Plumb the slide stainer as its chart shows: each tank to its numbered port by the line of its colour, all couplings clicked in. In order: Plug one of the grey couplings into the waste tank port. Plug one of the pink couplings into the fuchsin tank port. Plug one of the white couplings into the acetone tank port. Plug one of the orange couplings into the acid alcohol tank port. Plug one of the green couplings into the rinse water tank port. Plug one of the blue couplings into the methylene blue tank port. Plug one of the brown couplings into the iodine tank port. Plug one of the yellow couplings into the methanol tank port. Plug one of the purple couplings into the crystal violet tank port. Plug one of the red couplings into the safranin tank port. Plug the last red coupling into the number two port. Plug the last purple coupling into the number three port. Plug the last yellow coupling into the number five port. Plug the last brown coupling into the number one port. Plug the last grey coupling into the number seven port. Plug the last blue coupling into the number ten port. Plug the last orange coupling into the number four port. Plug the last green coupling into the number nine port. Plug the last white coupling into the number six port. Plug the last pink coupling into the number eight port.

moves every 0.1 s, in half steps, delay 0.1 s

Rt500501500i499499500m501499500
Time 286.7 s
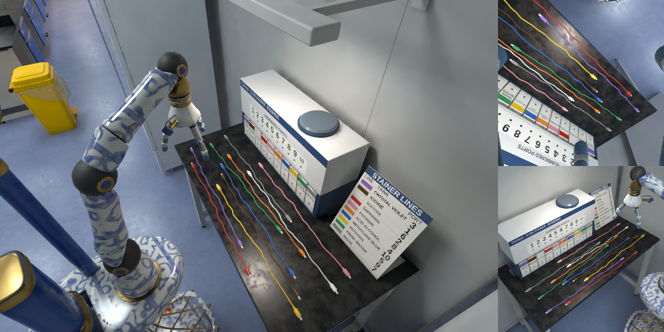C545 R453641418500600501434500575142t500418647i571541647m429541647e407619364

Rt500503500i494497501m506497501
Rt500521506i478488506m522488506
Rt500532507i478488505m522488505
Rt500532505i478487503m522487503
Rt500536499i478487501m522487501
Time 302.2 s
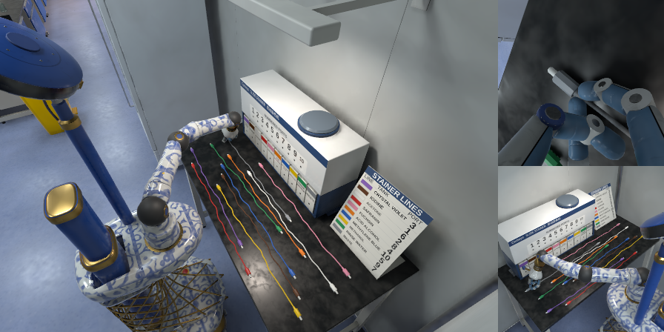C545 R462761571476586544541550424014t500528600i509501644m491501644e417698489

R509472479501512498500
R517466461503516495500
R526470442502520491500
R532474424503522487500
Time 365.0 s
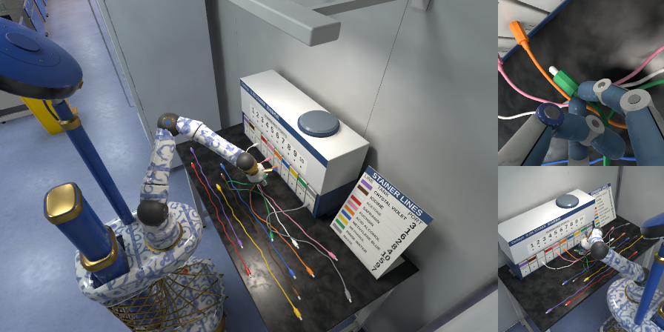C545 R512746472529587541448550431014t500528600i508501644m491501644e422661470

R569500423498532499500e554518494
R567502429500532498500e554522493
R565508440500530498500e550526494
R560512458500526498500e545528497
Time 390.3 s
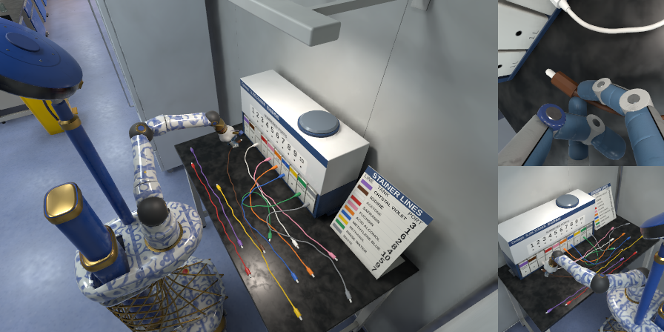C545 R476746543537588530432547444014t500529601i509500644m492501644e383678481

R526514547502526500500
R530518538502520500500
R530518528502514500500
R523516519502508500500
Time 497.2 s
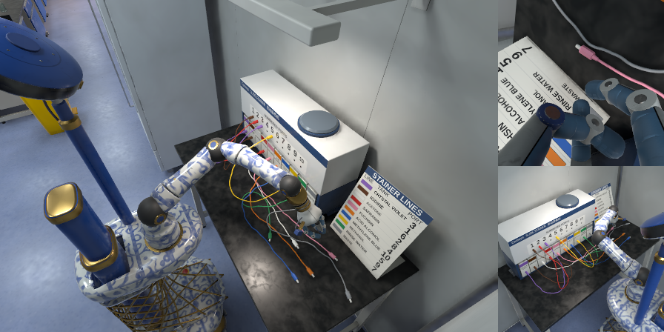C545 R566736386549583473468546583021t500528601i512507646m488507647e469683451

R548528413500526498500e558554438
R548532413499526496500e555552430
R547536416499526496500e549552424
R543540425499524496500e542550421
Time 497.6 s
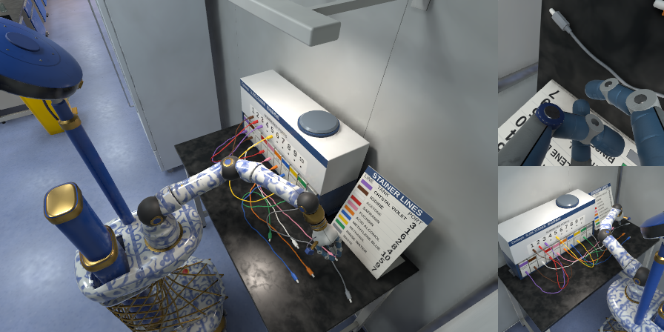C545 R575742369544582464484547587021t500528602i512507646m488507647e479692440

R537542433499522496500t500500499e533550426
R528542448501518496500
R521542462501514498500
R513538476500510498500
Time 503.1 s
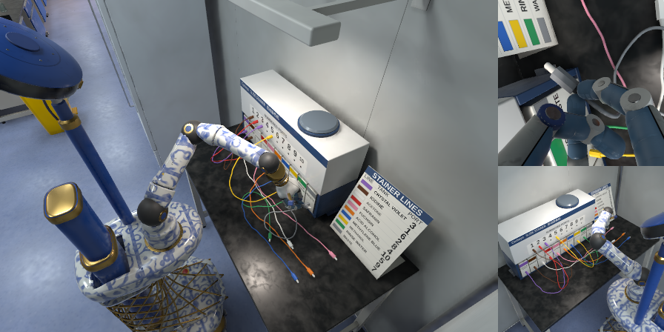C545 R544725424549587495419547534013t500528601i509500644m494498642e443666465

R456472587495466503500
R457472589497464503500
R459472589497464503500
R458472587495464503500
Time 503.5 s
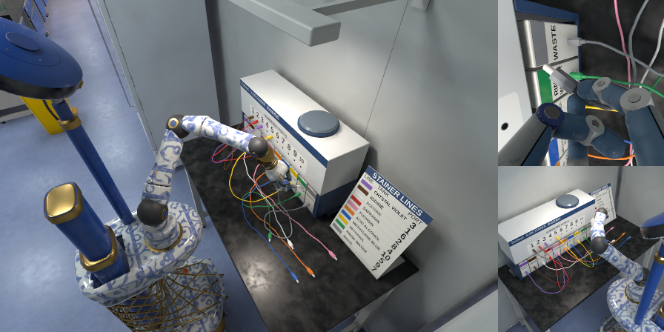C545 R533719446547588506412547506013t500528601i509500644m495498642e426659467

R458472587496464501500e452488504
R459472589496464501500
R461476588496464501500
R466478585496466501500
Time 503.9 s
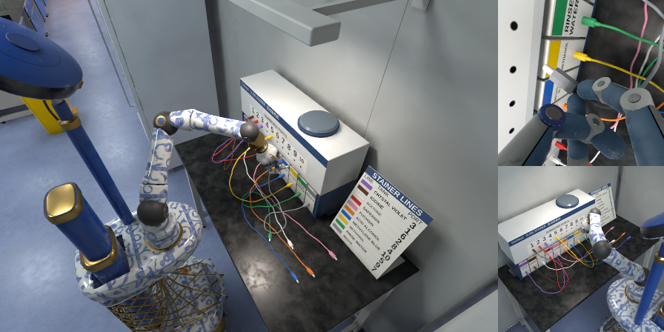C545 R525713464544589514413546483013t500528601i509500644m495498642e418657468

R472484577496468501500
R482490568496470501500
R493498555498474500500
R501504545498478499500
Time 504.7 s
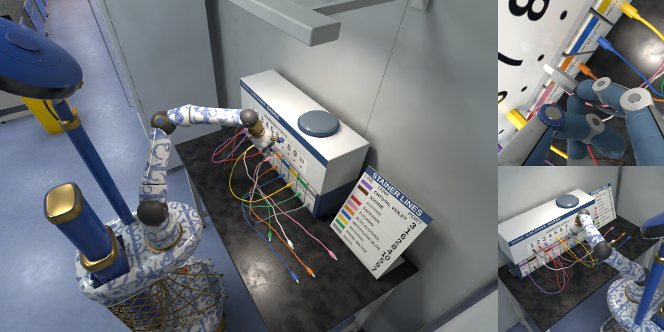C545 R521713486538590524424544452013t500528601i509500644m495498642e415656468

hold
hold
R502500500500502500500
R504502501500504502500
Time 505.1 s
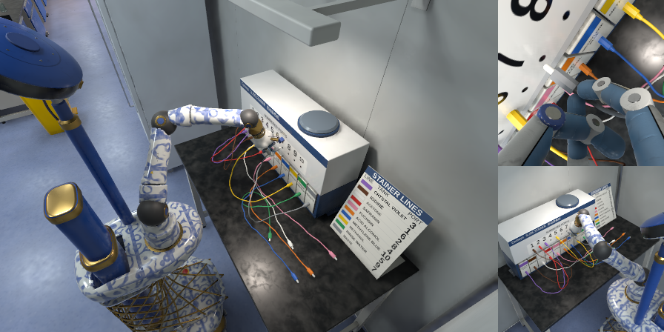C545 R521713487538589524425545452013t500528601i509500644m495498642e416657468

R509502502
R509500502500502500500
R507500502500502500500
R507500502
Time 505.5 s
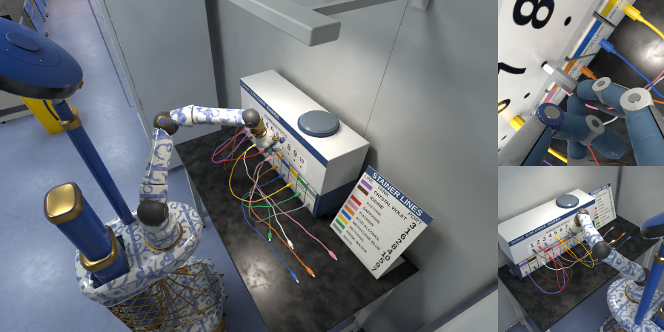C545 R523713487538590523423544454013t500528601i509500644m495498642e417657469

R507500502
R505498503
R502496501
R502494501
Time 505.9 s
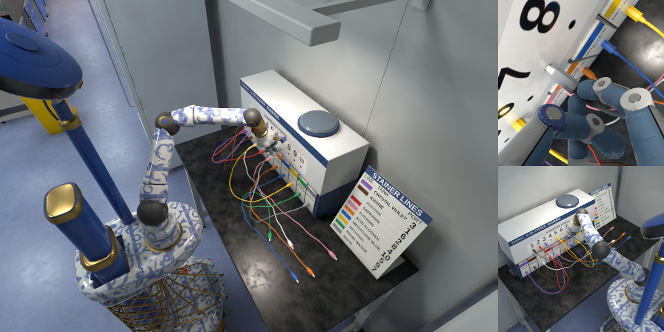C545 R524713488537590523423544454012t500528601i509500644m495499642e419658469

R502494501
R502494501
R504496501
R504498501
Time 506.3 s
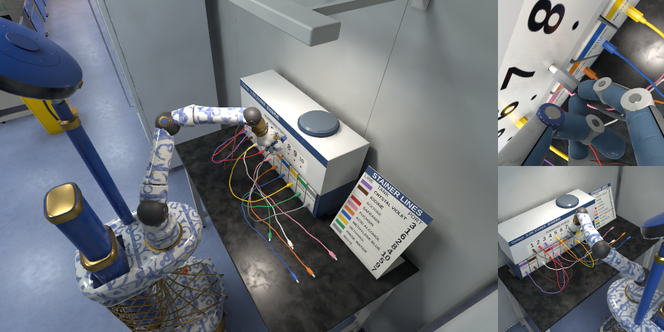C545 R524712488538590523423544454012t500528601i509501644m495500642e419658469

R509498504
R512498505
R510498506
hold
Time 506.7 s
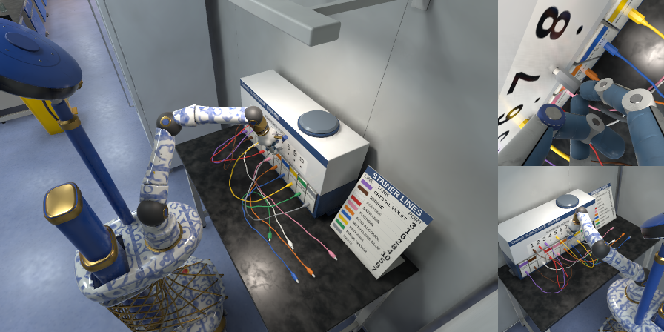C545 R525711488537590523423544454012t500528601i509502644m495502643e420658469

hold
hold
hold
R508500506
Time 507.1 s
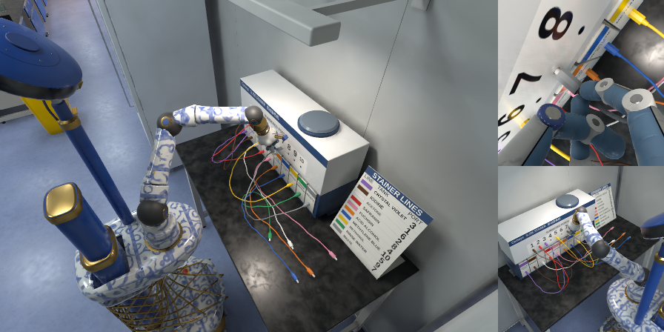C545 R525711488537590523423544454013t500528601i509502644m495502643e421659469

R513500509
R517500510
R519498510
R521496511t500500502
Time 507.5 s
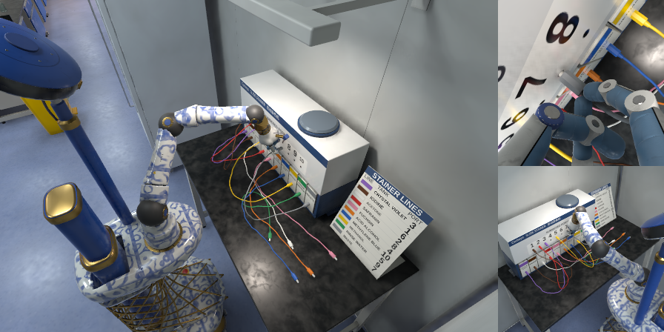C545 R527711489537590523423543454016t500528601i510507645m495506644e422659469

R522494513i486490491m517488486
R517498510t500500499i485491491m517489486
Rm517487486
R505506503
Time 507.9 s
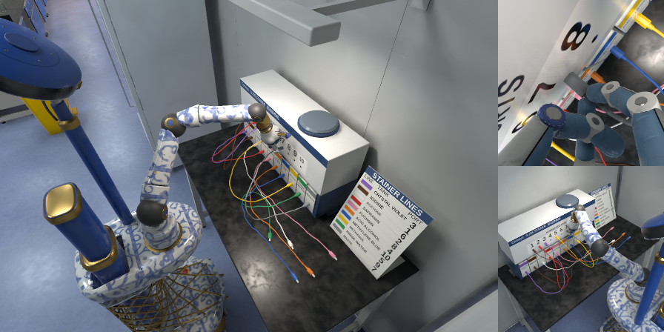C545 R528710490537590522422543454019t500528601i509510646m495510644e425660469

R495512497
R491512496
R491508496
R493504498
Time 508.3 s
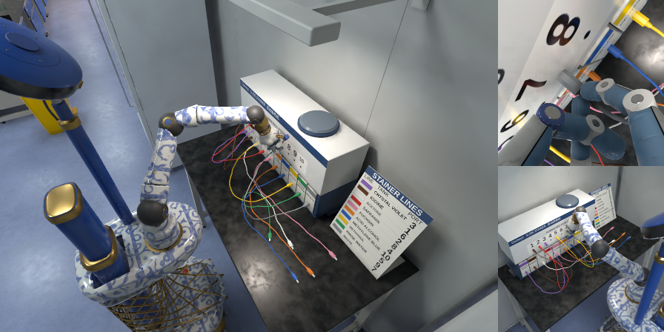C545 R527712489538590523423544454013t500528601i509502644m495502642e422659469

hold
hold
R500500500t500500502i504503499m496503501
Rt500499500i509505499m487507503
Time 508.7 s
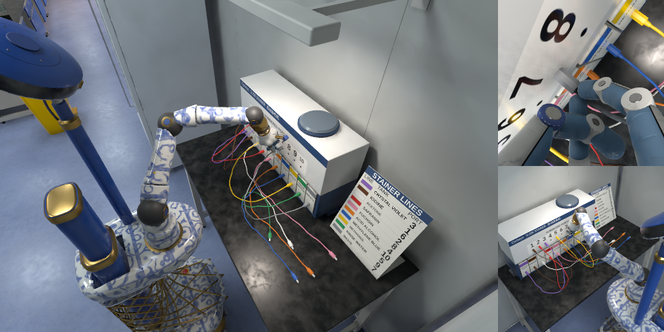C545 R526712489538590523423544454012t500528601i509500644m495500642e421659469

Rt500500499
Rt500500499i506504501m488508504
Ri499502503m499502502
Rt500500501i495501503m504500501
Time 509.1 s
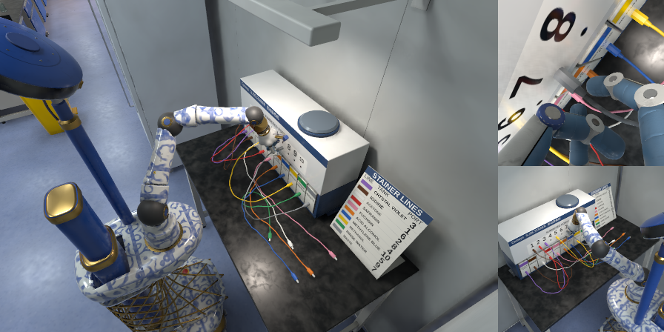C545 R526712489538590523423544454028t500528600i518506644m482508646e421659469

Rm506498500
Rt500500502i496500501
Rm503500500
hold
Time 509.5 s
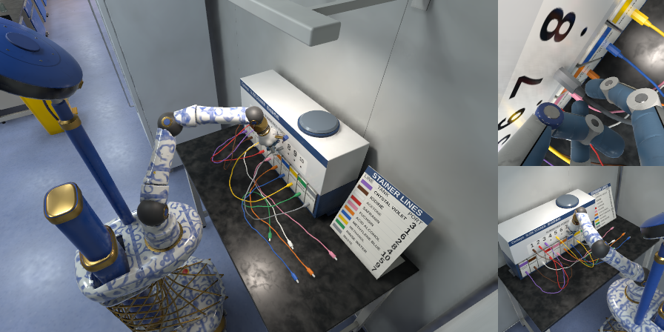C545 R526712489538590523423544454021t500528602i512506646m487507646e421659469

hold
R492484492500504500500
R485470481500510500500
R483470459500518498500t500500499e475494500
R486480437498526499500
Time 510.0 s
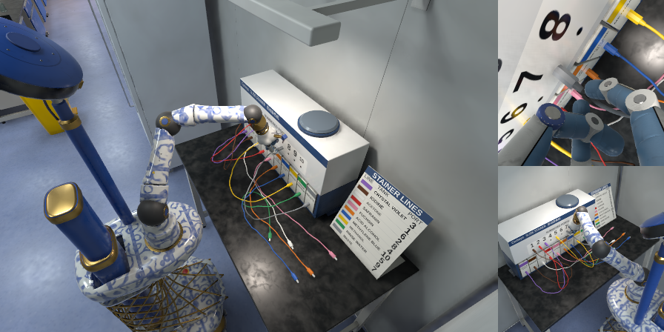C545 R524709487538590522421544457020t500528603i512506646m488507646e419657468

R492496420496532499500
R499510405495534497500
R505522400495536497500
R509530399496538499500
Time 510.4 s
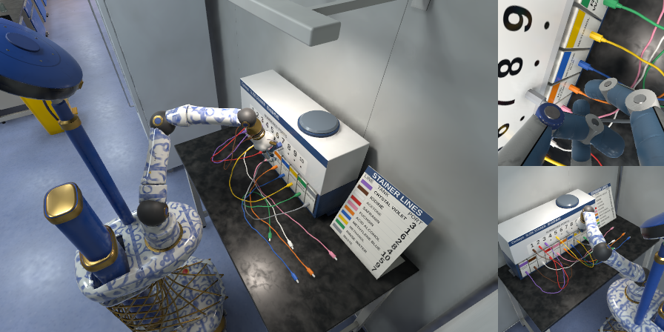C545 R523707470544589511415545475020t500528602i512506646m488507646e414657469

R514532400498538499500
R516532399500538498500
R518532399500536498500
R520532400500536498500t500500499e547522507
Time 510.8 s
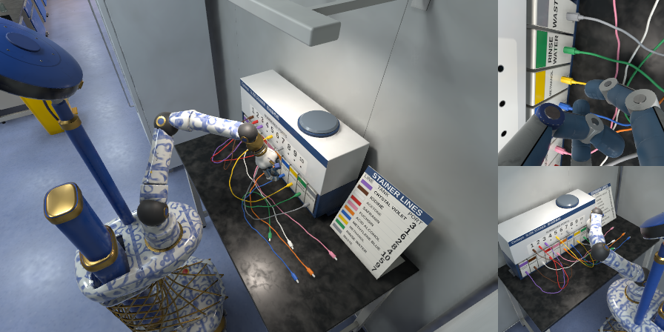C545 R526714447546589498411546499020t500528602i512506646m488507646e418660470

R520532402500538498500e553526505
R520534402502538500500e557522498
R520534402503536497500e560522491
R520534402501536498500
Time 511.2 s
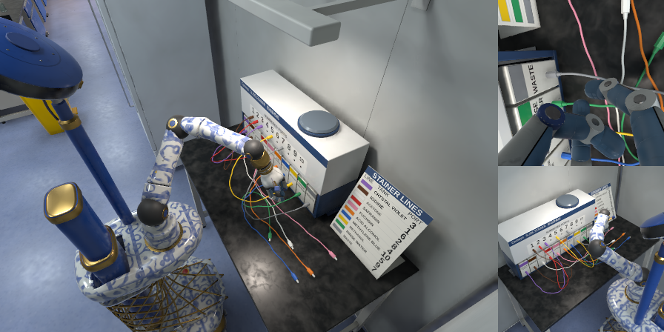C545 R530721425545588486415547525020t500528601i512506646m488507646e430664470

R517534403501538498500t500500501
R515536403501538498500
R513538404499536496500t500500501
R509540405497536497500
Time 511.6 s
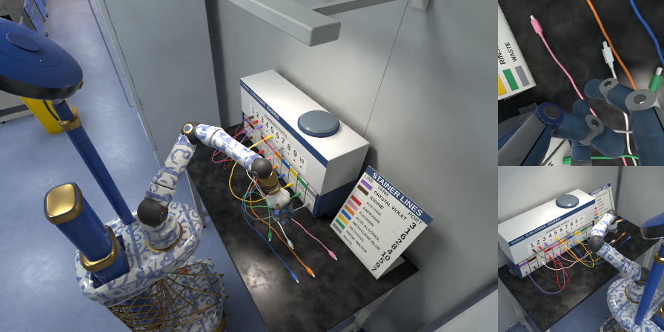C545 R534729403540588475426547548020t500528602i512506646m488507646e444669467

R503544404498538499500
R500548409498536499500t500500499
R499554422498532499500
R500558436496528501500t500500499
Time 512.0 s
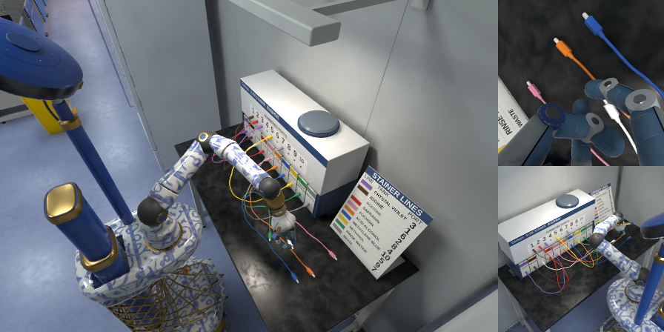C545 R535739381533587464443549566020t500528602i512506646m488507646e457677462

R502556452496522501500
R504552468498516500500t500500501e531546490
R503544481500510498500
R503532489500506498500
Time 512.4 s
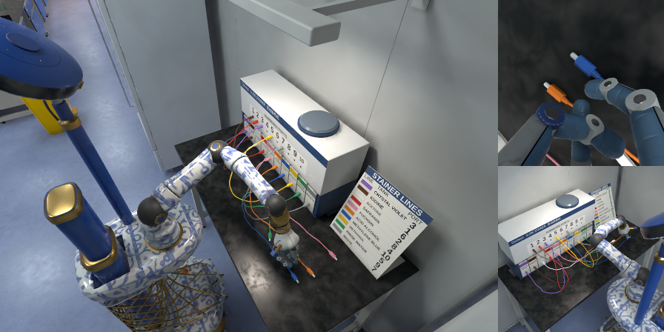C545 R536752370525587457455550574021t500528601i512506646m488507646e466688458

R501516496
hold
hold
Rt500500499
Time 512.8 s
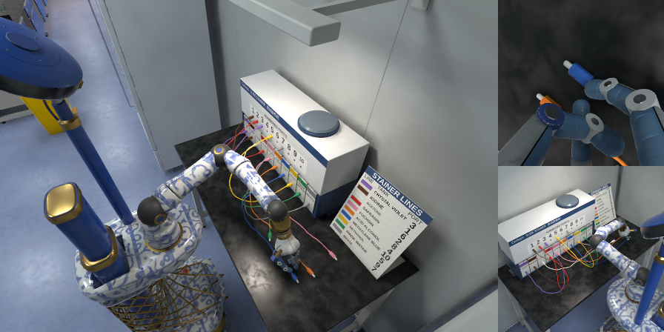C545 R536757368525587456458550576020t500528602i512506646m488507646e468691457

R500500498
R495504497
R490510494
R492514494
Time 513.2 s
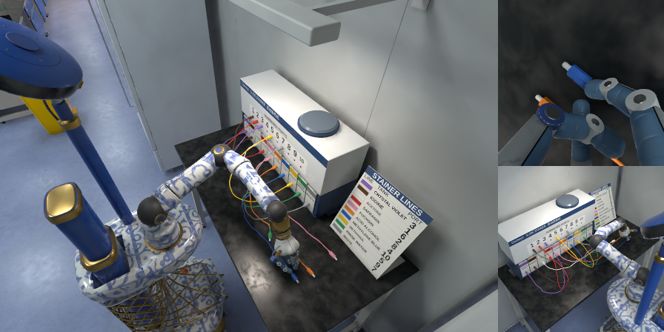C545 R535757368525587456458550575020t500528601i512506646m488507646e468691457

R494516493500502500500t500500501
R497516497
R500512500
hold
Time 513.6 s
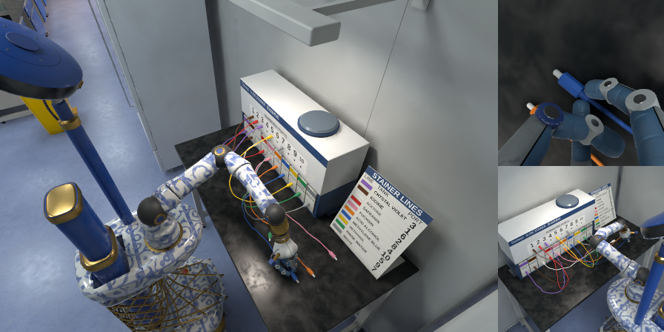C545 R534761367524587456458550576020t500528602i512506646m489507646e469692457

Ri500502501m499501501
Rt500500499i500504501m499502502
Ri500505502m498503503
Ri501506502
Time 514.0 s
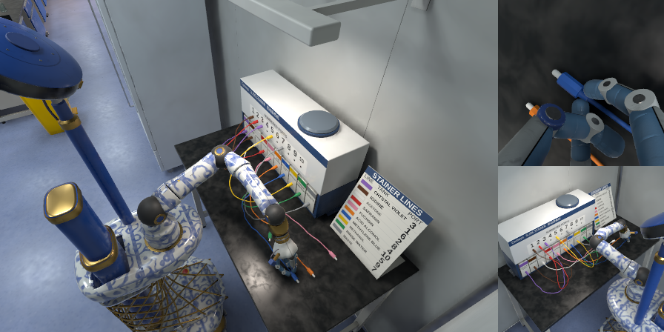C545 R534761367524586456458550576019t500528602i511506646m489506646e469692457

Ri501507502m497504503
Ri493500499m505498499
Rt500500501i483491489m516491489
hold
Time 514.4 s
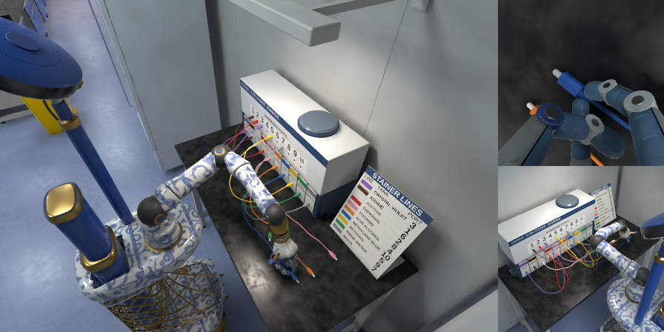C545 R534761367524587456458550576016t500528601i508505646m490504646e469692457

Ri487495491m514496491
Ri488500494m513501494
hold
Rt500500498
